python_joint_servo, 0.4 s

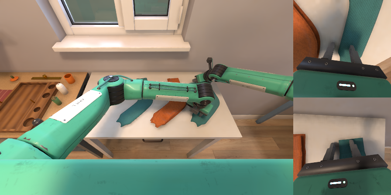R joints 80 55 -104 92 -125 39 -138, 713 -355 797, 59 8 -81, 23 -97 6, 44. L joints 70 -14 -93 79 61 -76 54, 458 -279 796, 14 -20 -97, -66 -75 6, 45. Torso joints 594. Base. Head 0 53. Camera 128 -3 1376, 60 0 -80, 0 -100 0
right.servo_j([1.397, 0.968, -1.813, 1.605, -2.186, 0.685, -2.415])
right.gripper.move(0.044)
left.servo_j([1.217, -0.242, -1.628, 1.371, 1.072, -1.335, 0.938])
left.gripper.move(0.045)
torso.move(0.594)
base.move(0.000, 0.000, 0.000)
head.move(-0.002, 0.927)

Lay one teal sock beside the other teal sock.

right.servo_j([1.394, 0.972, -1.818, 1.586, -2.166, 0.671, -2.446])
right.gripper.move(0.022)
left.servo_j([1.211, -0.257, -1.631, 1.364, 1.065, -1.333, 0.948])
left.gripper.move(0.022)
